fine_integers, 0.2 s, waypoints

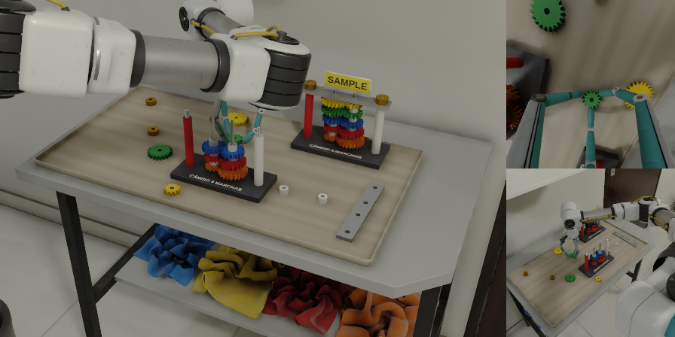R 632 -156 18, 0 0 -100, 100 -9 0, 36, tips 0 -23 200, 22 13 199, -22 13 199. Base. Camera -379 -822 739, 71 43 -55, 52 -85 0
63222,-15586,1780,23208,21172,-75,3640,0,-2320,19968,2193,1285,19923,-2180,1263,19946,0,0,0

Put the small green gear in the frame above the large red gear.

63226,-15594,1790,23208,21170,-74,1980,0,-1993,19964,2008,1144,19926,-1899,1127,19943,3,8,2
